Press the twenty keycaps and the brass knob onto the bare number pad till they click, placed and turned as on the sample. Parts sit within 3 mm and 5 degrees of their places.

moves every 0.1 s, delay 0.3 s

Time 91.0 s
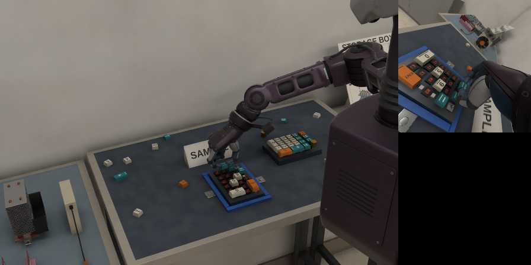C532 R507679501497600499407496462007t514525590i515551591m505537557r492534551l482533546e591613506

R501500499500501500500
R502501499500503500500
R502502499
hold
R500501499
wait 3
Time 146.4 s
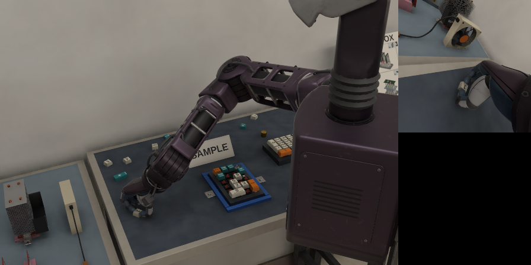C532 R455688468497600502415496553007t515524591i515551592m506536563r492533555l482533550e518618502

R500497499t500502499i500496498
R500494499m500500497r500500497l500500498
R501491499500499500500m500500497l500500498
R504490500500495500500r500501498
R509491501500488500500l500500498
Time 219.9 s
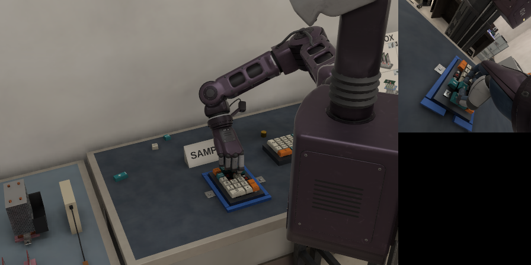C532 R514680497500600496534496406006t514525590i516550592m506537556r491535550l482534546e561607517

hold
R500500499t500501499i500498499
R500501499t499500500i500500501
Rt499498500i500502500
R500499499t499497500i500503500
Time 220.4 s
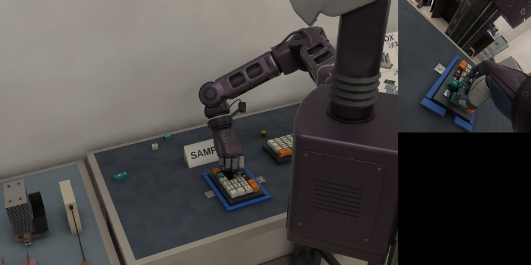C532 R514680497501600496534496406006t516525591i516550592m506537556r491535550l482534546e561607517

R500494499t499497500
R499489500502500500500t499500500i500503500m500500502r500500501l500500501
R497491506507500502500t500501500i499502500m500500504r500500502l500499502
R494496511513500504500m500500504r500500503l501499502
R494499510513500504500m500500503l501499502
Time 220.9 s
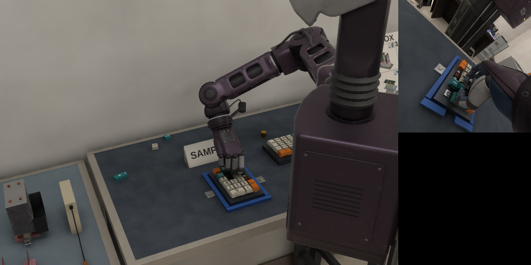C532 R514680497501600496534496406011t515522591i515553592m506537556r491535550l482534546e561607517

R496499506509500503500m500500502r500500502
R498499503r500500502l500500502
R499499501502500500500
R500500499501500500500
Rr500499501
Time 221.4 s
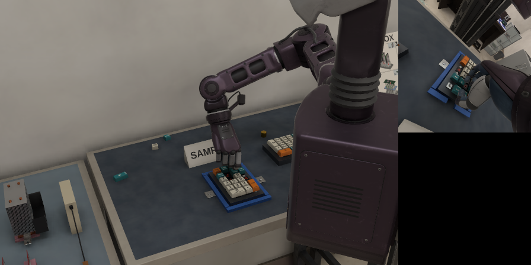C532 R512678502496599512534513407010t515523591i515555592m506537561r491535553l482533549e563605517

hold
R500502499
R501507499
R501512499
R500515499
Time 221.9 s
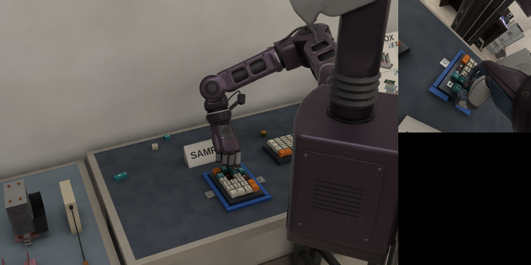C532 R512678502495599513534514407010t515523591i515555592m506537562r492534555l482533550e563605517

R500513499i500501500
R500511501500500500500i499503503
R500503502i499505505
R500493502i499506506
R500489501i499506505
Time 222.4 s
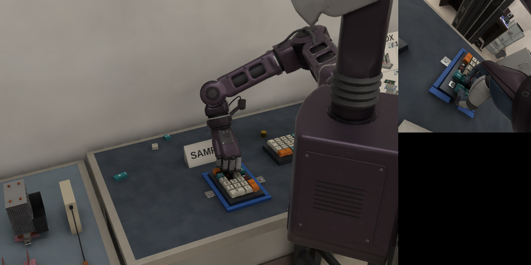C532 R512681501495599513534514407009t515523591i515551588m506537562r492534556l482533550e562606517

R500491500i499505503
Ri500500499
Ri500498498
hold
R500498499
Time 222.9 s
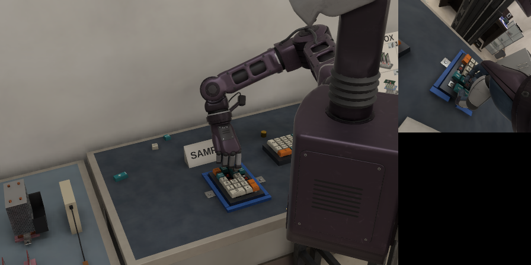C532 R512678502495599513534514407012t515523590i514558594m506537562r492534556l482533550e563606517

R500492499
R500485499
R500484499
R500487499
R500493499
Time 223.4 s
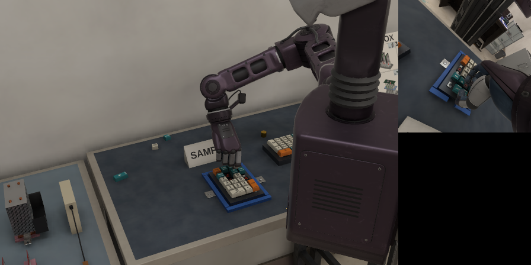C532 R512676502495599513534514407011t515523591i514556592m506537562r492534556l482533550e564605517

hold
hold
hold
B503503500
B510511502
B517520503
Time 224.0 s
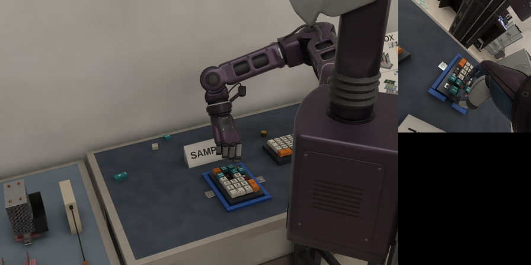C532 R512672502495599513534514407011t515523591i514556592m506537562r492534556l482533550e565604517

B519522503
B513514501
R501500500
hold
hold
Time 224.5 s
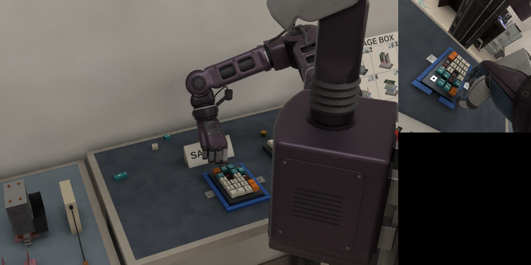C532 R502672497495599513535514407011t515523591i514556592m506537562r492534556l482533550e557604513

hold
hold
hold
hold
hold
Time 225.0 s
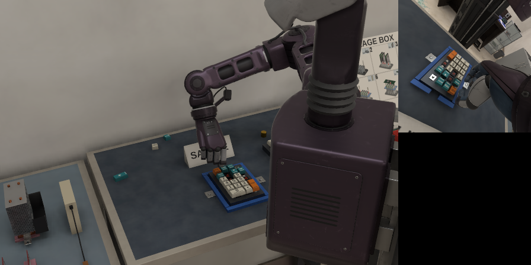C532 R503672497495599513534514407011t515523591i514556592m506537562r492534556l482533550e555604513

hold
hold
R498494502500502501500t499494500i499506500
R496490506499505502500
R489492517497513504500
R482498529496521507500
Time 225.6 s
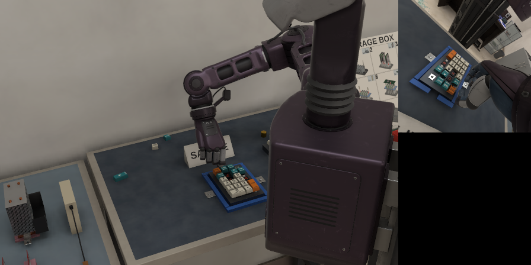C532 R502672497495599513534514407011t515523591i514556592m506537562r492534556l482533550e555604513

R473502542495530511500e499500501
R468503550496536515500e498501500
R465503555498540517500e497503500
R465504556500541518500
R465504555503541518500
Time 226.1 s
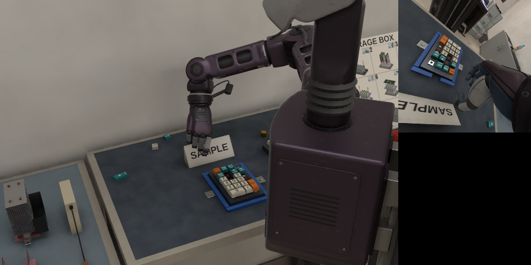C532 R493670511487599509500509400020t514517591i514562592m506537562r492534556l482533550e556604513

R464506554505541517500
R467511549506538515500
R472518541507532512500
R481525528506522508500
R488527515504513505500e489524496
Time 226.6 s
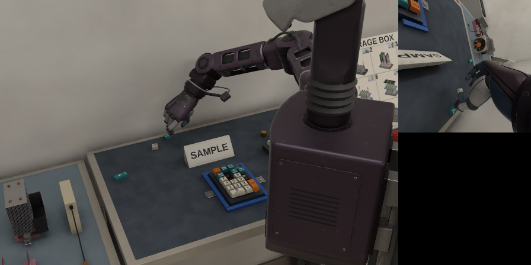C532 R475673539471592526434501425020t514517591i514562592m506537562r492534556l482533550e553607513

R495522505503506503500e496521496
R499515501e498515497
hold
R500502498500500500500
hold
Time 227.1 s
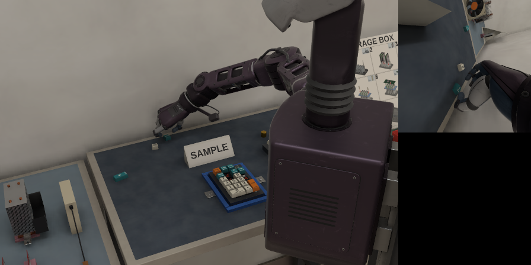C532 R468684551471587541416497447020t514517591i514562592m506537562r492534556l482533550e547617511

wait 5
R500498499
hold
hold
hold
R499499502501499500500
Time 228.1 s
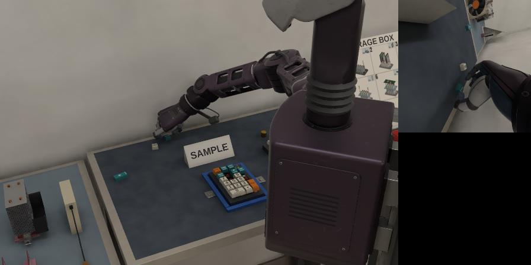C532 R468685551471587541415497447020t514517591i514562592m506537562r492534556l482533550e546618511

R497499504
R498500503500499500500
R499500500
hold
hold
hold
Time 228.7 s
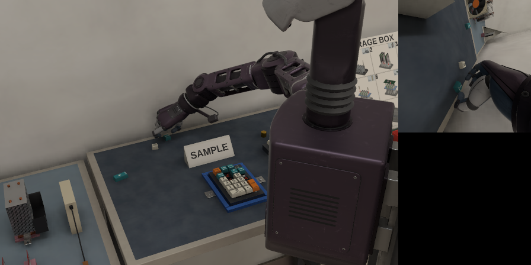C532 R467685552471586541416497446020t514517591i514562592m506537562r492534556l482533550e545619511

R501505499t501511500i502489500
R501510499500499500500t500503499i500497499r500500499e497513497
R501509499t500503500i500496500r500501500e499512496
Rt500502500i500499500r500501500
Rt500499500i501495499m500500499r500500499l500500499
Rt501500500i500495500m500500501r500499500l501500500
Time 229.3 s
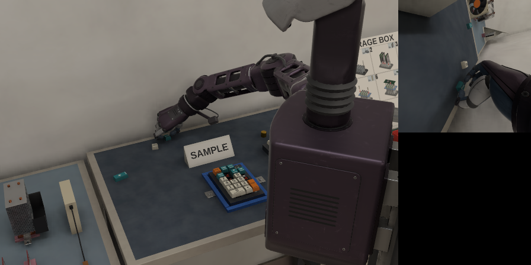C532 R467687552470587540417497445011t514523591i515556592m506537562r492534555l482533550e544621510

Rt500503500i500496500
Rt500504500r500500501
Rt500504500
Rt500501499i500497499m500500499r500500499
R500498499m500500497r500500498l500500498
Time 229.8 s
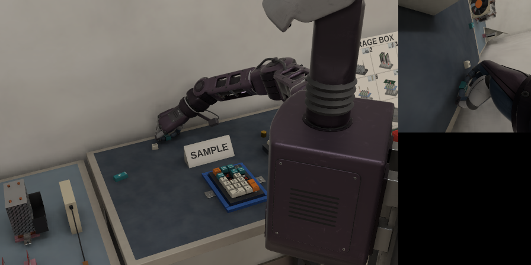C532 R467688552470587540417497445009t514523591i515552592m506537562r492533555l482533550e544622510

R500497499t501501499i501496499r500500497
R500494498t501502499m500500497l500500498
R500491497501501500500r500500498l500500498
R500487491501503500500m500500498r500501498
R501486484500506500500
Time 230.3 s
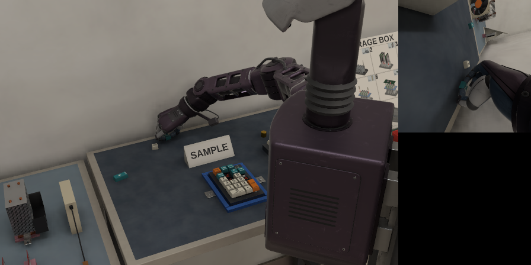C532 R467687552470587540417497445007t514525590i515551592m506537560r492534554l482533549e544622510

R502488479500508500500
R502490479500508500500
R501491479500507500500t500503499i500496498l500501499
R501491479500507500500m500500499
R501492480499508500500r500500499
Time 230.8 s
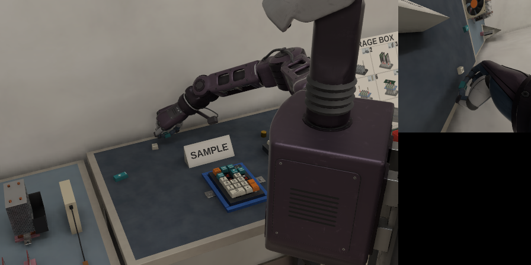C532 R467682547473586543413497451006t515525591i515551592m506537558r492534551l482533547e550616512

R501492478499508500500
R502492475499508499500
R502491474500509500500
R501491475500511500500
R501490476500511500500
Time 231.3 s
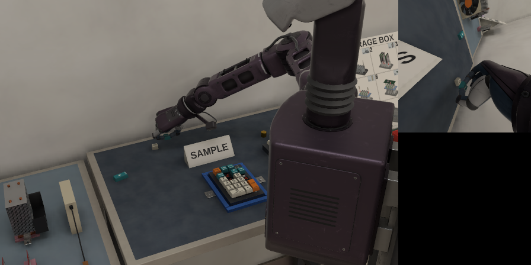C532 R468679538479586546407497463006t515525591i515550592m506537557r492534550l482534546e554607513

R501491474500511500500
R502497462500515500500
R502506449500521500500
R502512445500522500500
R502515453500519501500
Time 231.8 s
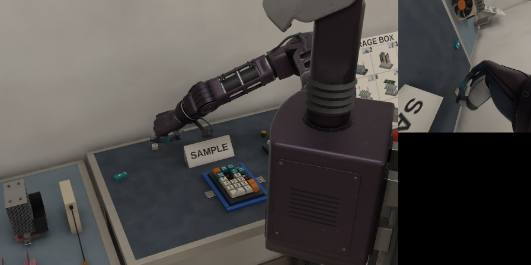C532 R470674525488587548402498479006t515525591i515550592m506537557r492534550l482534546e558608512

R502520468500513500500
R501523484500507500500
R501520494501503499500
R500514498
R500509499
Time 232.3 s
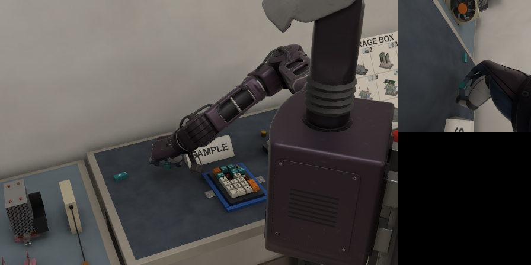C532 R471680503502587550401497510006t515525591i515550592m506537557r492534550l482534546e547616511

R500506499
hold
hold
hold
Rt500502499i501498499
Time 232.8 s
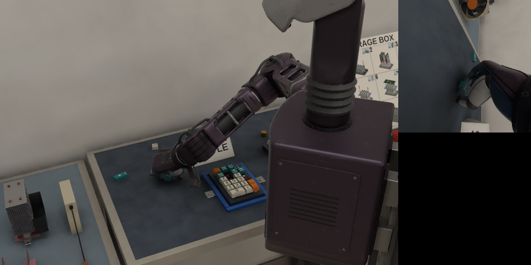C532 R471687502504586550401498513006t515525591i515550592m506537557r492534550l482534546e544620510

Rt500501500i500499500
Rt500498500i500502500
Rt499495501i499504500
Rt499493499i499508499m500500501r500500501l500500501
Rt499496500m500500503r500500502
Rt500500499m500500504r500499504l500500501
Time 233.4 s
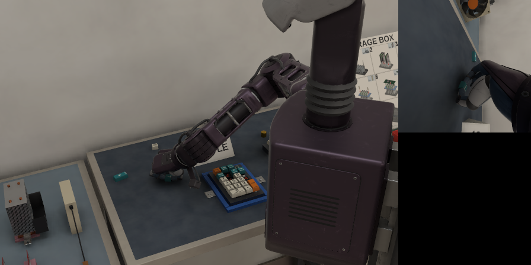C532 R471687502504586550401498513007t515524591i515551592m506537557r492534550l482534546e544620510

Rm500500504l500500501
Rt500501500r500500502l500500501
Rr500500501l500500501
R500499499r500500501l500500501
R500497499l501499502
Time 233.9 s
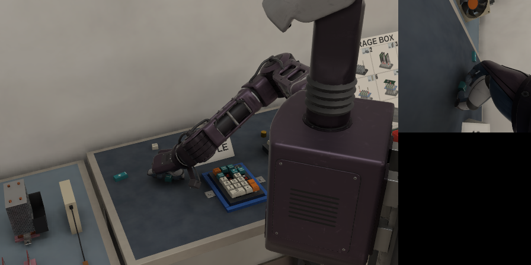C532 R471687502504586550401498513016t514520590i514559591m506536561r492533554l482534547e544620510

R500493499l501499502
R500490499
R500490499
R500494499
R500497499
hold
